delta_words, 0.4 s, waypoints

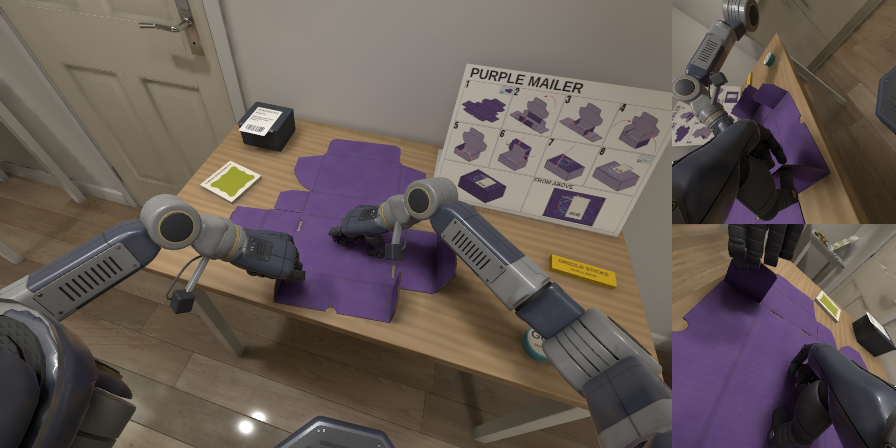R 46 606 402, 0 100 1, -92 -1 39, 30, tips 15 16 107, 16 78 108, 6 44 74, -10 40 66, -22 39 59. L -100 550 306, 8 96 27, -99 4 14, 4, tips 18 -31 106, 19 -56 108, 6 -44 74, -9 -40 66, -21 -39 59. Base. Head 12 52. Camera 1385, 0 79 62, 100 0 0

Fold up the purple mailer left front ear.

R down 18 near 3 tipnear 1 open 1t503500501i499501502m500500500r500500500l500500501 L left 18 down 1 tipaway 4 cw 1 tipleft 1 close 4t500494500i501504500m500500500r500500500l500500500 B500500500
